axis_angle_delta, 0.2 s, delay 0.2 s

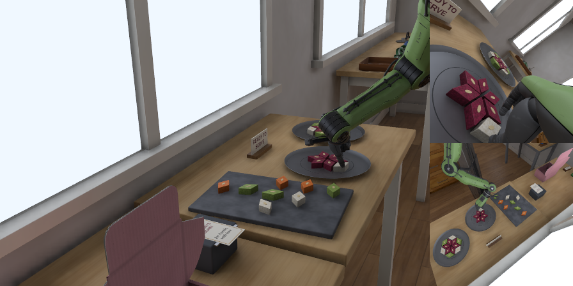R 119 -498 45, -36 -11 -93, -42 -87 27, 21, tips 15 21 125, 15 72 125, 6 43 74, -10 40 66. Base. Camera 880 728 622, -25 -90 -34, -96 29 -5

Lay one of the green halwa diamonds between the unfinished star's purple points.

position: 5.4 0.2 3.1; rotation: 0.16 -0.41 0.90 13.7; gripper: 2.7; thumb: 0.0 -0.4 0.0; index: 0.0 0.4 0.0; middle: 0.0 0.0 0.0; ring: 0.0 0.0 0.0
base: 0.0 0.0 0.0
